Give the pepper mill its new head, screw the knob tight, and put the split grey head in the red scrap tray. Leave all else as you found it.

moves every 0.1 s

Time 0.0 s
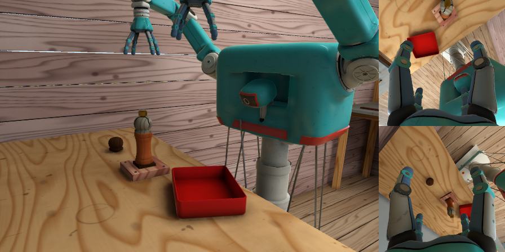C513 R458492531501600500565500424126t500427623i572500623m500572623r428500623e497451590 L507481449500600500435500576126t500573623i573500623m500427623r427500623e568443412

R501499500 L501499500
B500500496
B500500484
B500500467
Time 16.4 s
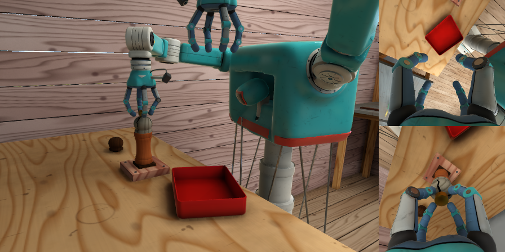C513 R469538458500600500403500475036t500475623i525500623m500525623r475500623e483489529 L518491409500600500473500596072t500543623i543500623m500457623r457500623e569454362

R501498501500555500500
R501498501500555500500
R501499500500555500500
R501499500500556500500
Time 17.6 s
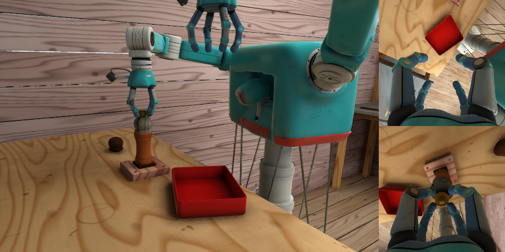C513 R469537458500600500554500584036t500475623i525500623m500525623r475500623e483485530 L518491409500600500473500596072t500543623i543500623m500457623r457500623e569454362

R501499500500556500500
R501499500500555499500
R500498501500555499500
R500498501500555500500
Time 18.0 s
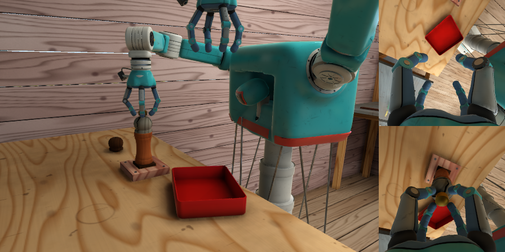C513 R469538458500600500599500515036t500475623i525500623m500525623r475500623e483484529 L518491409500600500473500596072t500543623i543500623m500457623r457500623e569454362

R501498500500555500500
R502498500500555500500t500502500i498500500m500497500r501500500
R501499500500555500500t500504500i496500500m500495500r504500500
R501499500500555500500i496500500m500495500
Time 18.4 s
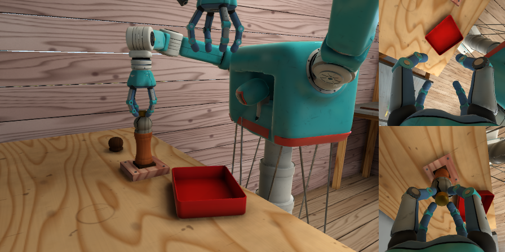C513 R469538458500600500571500429031t500478623i523500623m500522623r477500623e484481530 L518491409500600500473500596072t500543623i543500623m500457623r457500623e569454362

R501499500500555499500t500504500i495500500m500495500r504500500
R501498500500553499500t500504500i495500500m500495500r504500500
R501498500500527500500t500504500i495500500m500495500r504500500
R500499500500494501500t500504500i495500500m500495500r504500500
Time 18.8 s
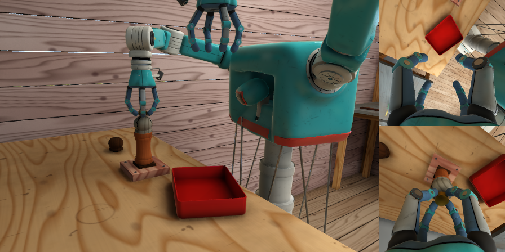C513 R469537458500600500525500403023t500481623i519500623m500518624r481500623e484480529 L518491409500600500473500596072t500543623i543500623m500457623r457500623e569454362

R501499500500467500500t500499500i499500500m500499499r504500500
R501499501500452500500m500500499r505500500
R500499501500446500500t500505498i493500497m500493497r505500498
R501499500500445501500t500510496i487500494m500486494r511500494
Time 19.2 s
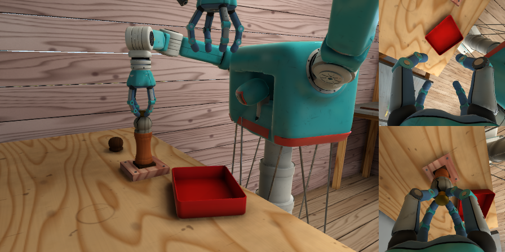C513 R469537458500600500582500443022t500482623i518500623m500517623r483500623e484481529 L518491409500600500473500596072t500543623i543500623m500457623r457500623e569454362

R501499500500445501500i486500494
R501498501500445500500m500486494
R500498501500445500500m500487494
R501498500499445501500
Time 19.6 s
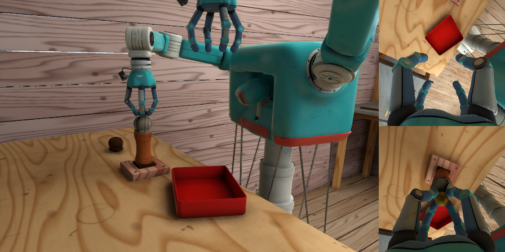C513 R469537458500600500597500523020t500483623i517500623m500517623r483500622e483484529 L518491409500600500473500596072t500543623i543500623m500457623r457500623e569454362

R501498500499445501500
R500498501500445501500
R501498500500445501500
R501498500500444500500
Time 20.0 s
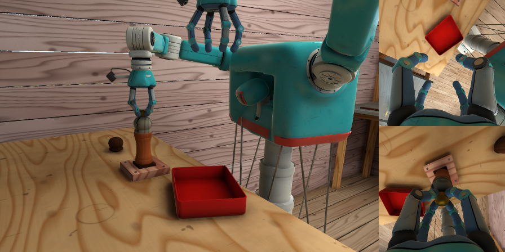C513 R469537458500600500548500587020t500483623i517500623m500517623r483500622e483485530 L518491409500600500473500596072t500543623i543500623m500457623r457500623e569454362

R501498500500444500500
R501498500500445501500
R501498500500445501500
R501498500500445500500
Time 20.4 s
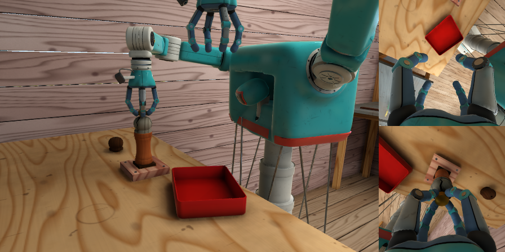C513 R469537458500600500467500595020t500483623i517500623m500517623r483500622e483487530 L518491409500600500473500596072t500543623i543500623m500457623r457500623e569454362

R501498500500445500500
R501498500499445500500
R501498500499444500500
R501498501500444501500
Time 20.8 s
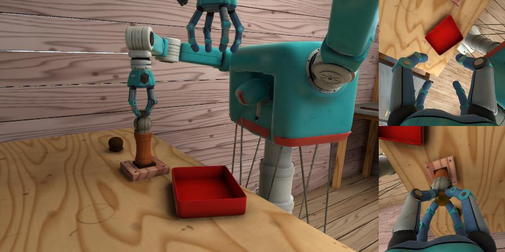C513 R469537458500600499408501539020t500483623i517500623m500517623r483500622e483488530 L518491409500600500473500596072t500543623i543500623m500457623r457500623e569454362

R501498500500445501500
R501498500500445501500
R501498500500445500500
R501498500500445500500
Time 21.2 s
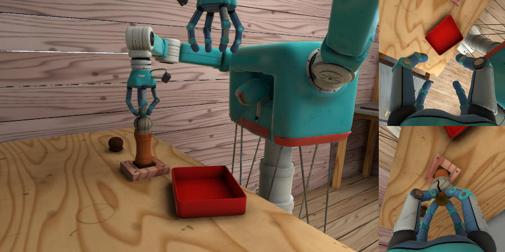C513 R469537458500600500409500458020t500483623i517500623m500517623r483500622e483489530 L518491409500600500473500596072t500543623i543500623m500457623r457500623e569454362

R501498500500445501500m499486493r509500496
R501498500500445501500t500507497i490500495m499488495r508500497
R501498501500454500500t500503499i496500498m500495498r503500499
R501498500500466500500t500499500i501500500m500501500r499500500
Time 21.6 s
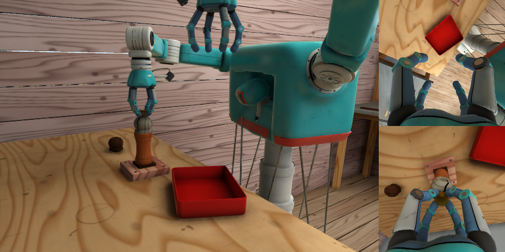C513 R469537458500600500461500408021t500482623i518500623m500517623r483500623e482490530 L518491409500600500473500596072t500543623i543500623m500457623r457500623e569454362

R501498500500480501500t500498500i502500500m500502500r498500500
Rt500497500i503500500m500503500r497500500
R501499501500499500500t500496500i504500500m500504500r496500500
Rt500495500i505500500m500506500r494500500
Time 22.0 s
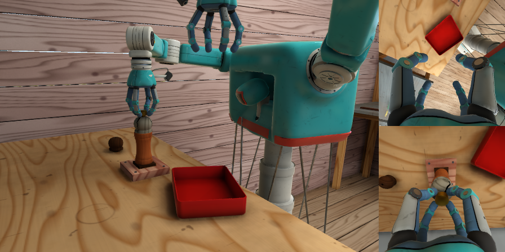C513 R469537458500600499472500404027t500479623i521500623m500520623r480500623e482490530 L518491409500600500473500596072t500543623i543500623m500457623r457500623e569454362

Rr496500500
Rr497500500
R500498500500511500500
R500499500500532500500
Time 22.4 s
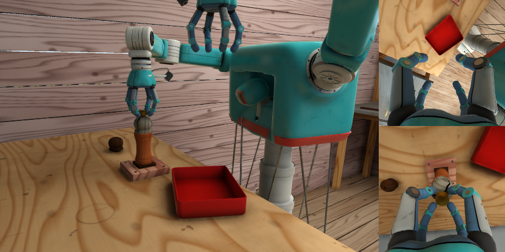C513 R469537458500600500459500409035t500475623i524500623m500525623r476500623e482490530 L518491409500600500473500596072t500543623i543500623m500457623r457500623e569454362

R501499501500549500500r499500500
R501498501500554500500
R501498500500555499500
R501499500500555499500
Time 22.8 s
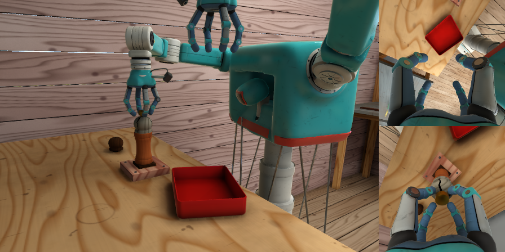C513 R469537458500600500410500457036t500475623i525500623m500525624r475500623e482489530 L518491409500600500473500596072t500543623i543500623m500457623r457500623e569454362

R501499500500555500500
R500499501500555500500
R501498501500555500500
R501498500500555500500
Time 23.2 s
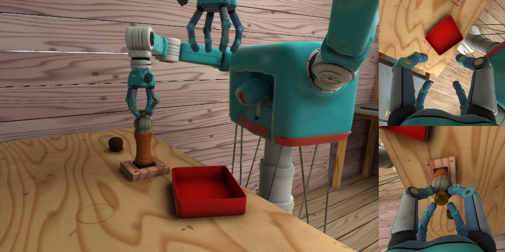C513 R469537459500600500408500538036t500475623i525500623m500525624r475500623e483488530 L518491409500600500473500596072t500543623i543500623m500457623r457500623e569454362

R501498500500556500500
R501499500500556499500
R501499500499555499500
R501499500500555500500
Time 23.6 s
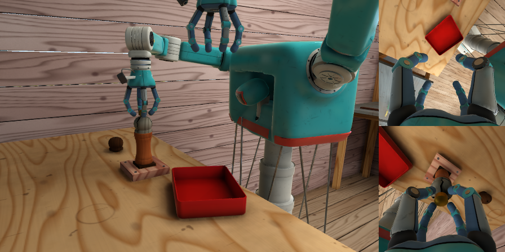C513 R469537458500600499477501597036t500475623i525500623m500525624r475500623e483487530 L518491409500600500473500596072t500543623i543500623m500457623r457500623e569454362

R501498501500555500500
R501498500500555500500
R501498500500555500500
R501499500500555500500
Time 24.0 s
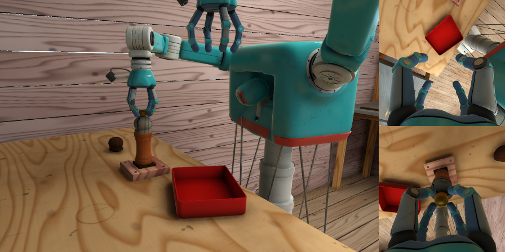C513 R469537458500600500556500583036t500475623i525500623m500525624r475500623e483485530 L518491409500600500473500596072t500543623i543500623m500457623r457500623e569454362

R500499500500555499500
R500498501500555499500
R501498501500555500500
R501499500500555500500
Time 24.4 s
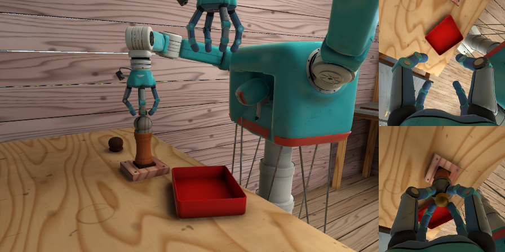C513 R468537459500600500599500514036t500475623i525500623m500525624r475500623e483484530 L518491409500600500473500596072t500543623i543500623m500457623r457500623e569454362

R501499500500556500500
R501498500500555499500
R501498500500555499500t500505500i494500500m500494500r504500500
R501499500500555500500
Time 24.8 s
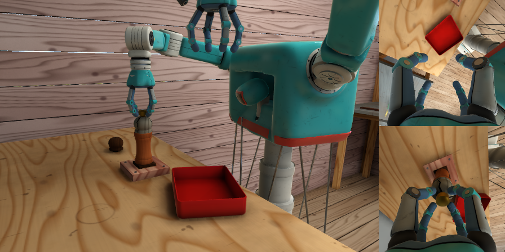C513 R468537458500600500576500435032t500477623i523500624m500523624r476500623e484482530 L518491409500600500473500596072t500543623i543500623m500457623r457500623e569454362

R501499500500555500500t500505500m500494500r504500500
R501498500500555500500t500505500i494500499m500494499r505500500e501498501
R501498500500540500500t500505500i496500499m500498499
R501499501500507500500t500505500i499500499r505500500
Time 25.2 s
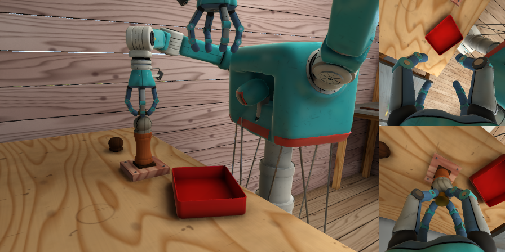C513 R469537458500600500523500403023t500482623i518500623m500519624r481500623e484480529 L518491409500600500473500596072t500543623i543500623m500457623r457500623e569454362

R501498501500477500500t500500499r505500500
R501498500500457500500t500502499i497500499m500496499r502500499
R500499500500448500500t500506497i490500496m500489496r507500496
R501499500500445500500t500509496i486500494m500485494r511500494
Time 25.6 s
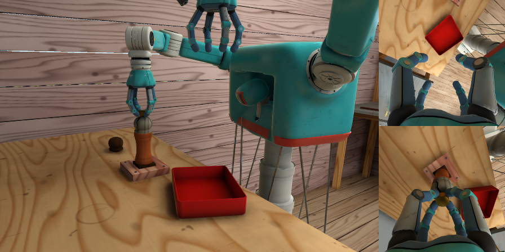C513 R469537458500600500577500436021t500484623i518500623m500519623r483500623e484482530 L518491409500600500473500596072t500543623i543500623m500457623r457500623e569454362

R501498500500444501500
R501498500500445501500m500487494
R501498501500445501500i488500495
R501498501500445500500
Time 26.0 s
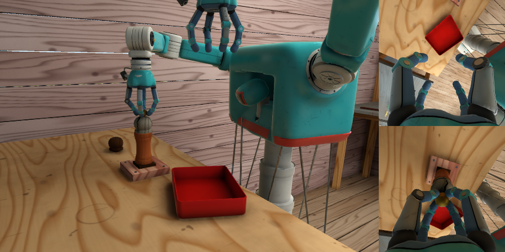C513 R469537458500600500600500504020t500484623i517500623m500518623r483500623e483484530 L518491409500600500473500596072t500543623i543500623m500457623r457500623e569454362

R501498501500445500500
R501498500500445501500
R501498500500445501500
R501498500500444500500
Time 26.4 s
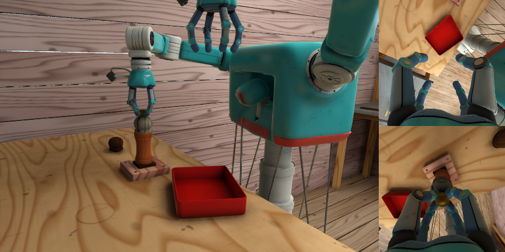C513 R469537458500600500556500583020t500484623i517500623m500518623r483500623e483486530 L518491409500600500473500596072t500543623i543500623m500457623r457500623e569454362

R501498501500444500500
R501498501499445501500
R501498501499445501500
R501498501500445500500
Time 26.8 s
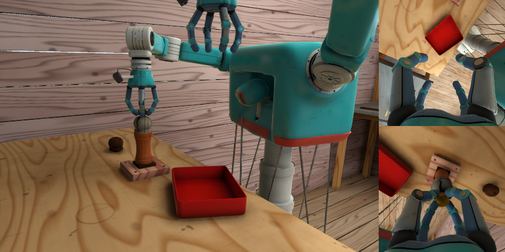C513 R469537459500600499475501597020t500484623i517500623m500518623r483500622e483487530 L518491409500600500473500596072t500543623i543500623m500457623r457500623e569454362

R501498500500445500500
R501499500500445501500
R501499500500445501500
R501498500500445500500
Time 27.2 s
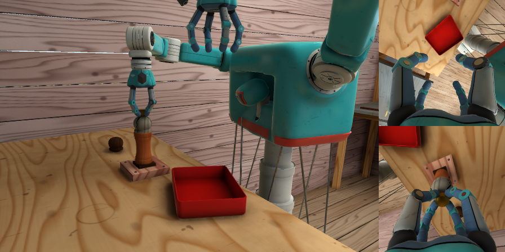C513 R469537458500600500412500547020t500484623i517500623m500518623r483500622e483488530 L518491409500600500473500596072t500543623i543500623m500457623r457500623e569454362

R500498500500444500500
R500499501500445501500
R501499501500445501500
R501499500500445501500
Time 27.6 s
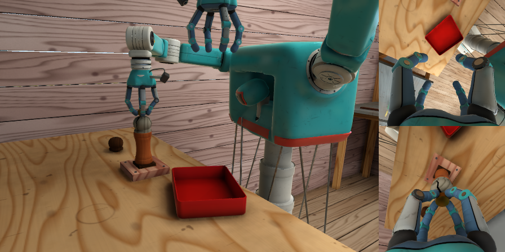C513 R469537459500600500406500466020t500484623i517500623m500518623r483500622e482489530 L518491409500600500473500596072t500543623i543500623m500457623r457500623e569454362

R501499500500445500500
R500498500500444500500
R500498500500450501500t500504498i493500497m501493497r506500498
R501499501500461501500t500501500i499500500m500499500r501500500
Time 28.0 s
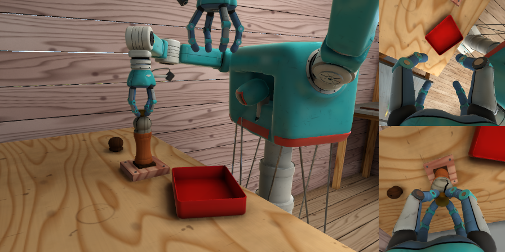C513 R469537458500600499450500413021t500484623i517500623m500518623r483500623e482490530 L518491409500600500473500596072t500543623i543500623m500457623r457500623e569454362

R501499501500474500500t500499500i501500500m500501500r499500500
R500498500500488500500t500497500i502500500m500502500r497500500
R500499500t500496500i503500500m500503500r496500500
Rt500493500i506500500m500506500r493500500
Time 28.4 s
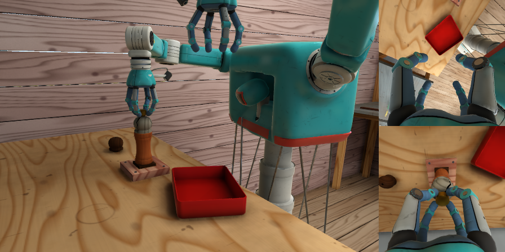C513 R468537458500600499472500404027t500480623i521500624m500521624r480500623e482490530 L518491409500600500473500596072t500543623i543500623m500457623r457500623e569454362

Rt500494500i506500500m500505500r495500500
Rm500503499
Ri502500499
R501498500500507500500
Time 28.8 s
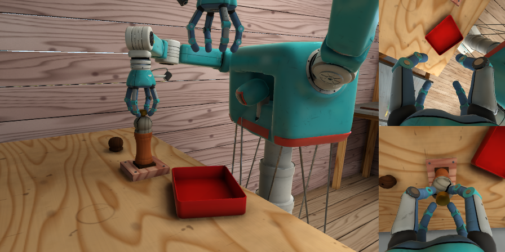C513 R468537458500600500471500404036t500475623i525500623m500525623r476500623e482490530 L518491409500600500473500596072t500543623i543500623m500457623r457500623e569454362

R501498500500528500500
R502498500500547500500
R502498500500554500500
R501498500500555499500
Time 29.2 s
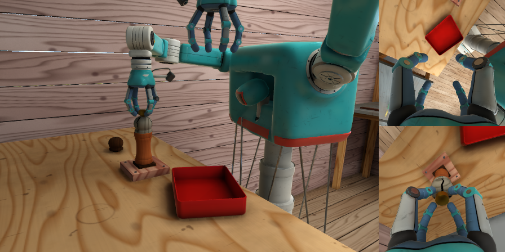C513 R469537458500600500417500445036t500475623i525500622m500525623r475500623e482489530 L518491409500600500473500596072t500543623i543500623m500457623r457500623e569454362

R500499501500555499500
R501499501500555500500
R501499500500555500500
R501498500500555500500
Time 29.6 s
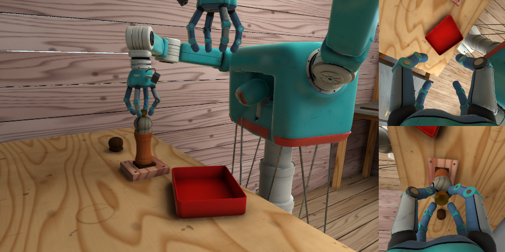C513 R469537459500600500403500524036t500475623i525500622m500525623r475500623e483489530 L518491409500600500473500596072t500543623i543500623m500457623r457500623e569454362

R501498500500555500500
R501498500500555500500
R501499500500555499500
R501499500500555499500
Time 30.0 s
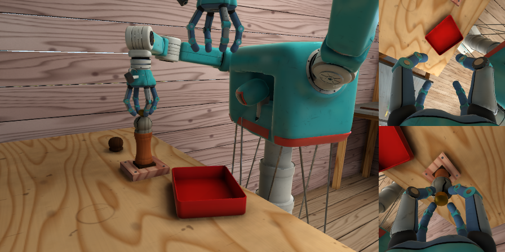C513 R469537458501600500453500588036t500475623i525500622m500525623r475500623e483487530 L518491409500600500473500596072t500543623i543500623m500457623r457500623e569454362

R501499501500556500500
R501498501500556500500
R501498500500555500500
R501498500500555500500
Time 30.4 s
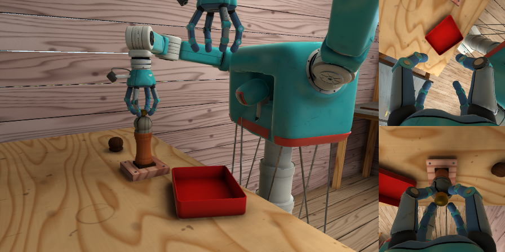C513 R469537458500600500534500594036t500475623i525500622m500525623r475500623e483486530 L518491409500600500473500596072t500543623i543500623m500457623r457500623e569454362

R501499500500555500500
R500499500500555500500
R500498500500555500500
R501498500500555500500
